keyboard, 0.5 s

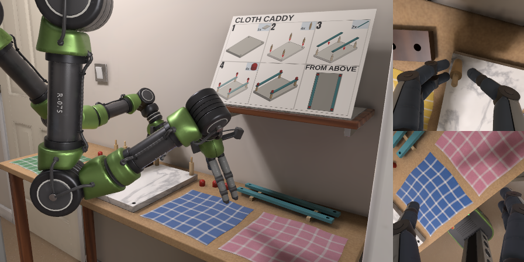R 60 329 807, 24 94 24, 27 17 -95, 126, tips 0 -75 146, 12 74 147, -12 74 147. L -158 436 1319, -4 100 5, 88 6 -48, 28, tips 0 23 145, 12 -23 147, -12 -21 146. Base. Camera 501, 0 24 97, 100 -1 0

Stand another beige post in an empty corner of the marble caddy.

L> a1 r22 w1 z2 thumb 0 -1 1 index 0 1 0
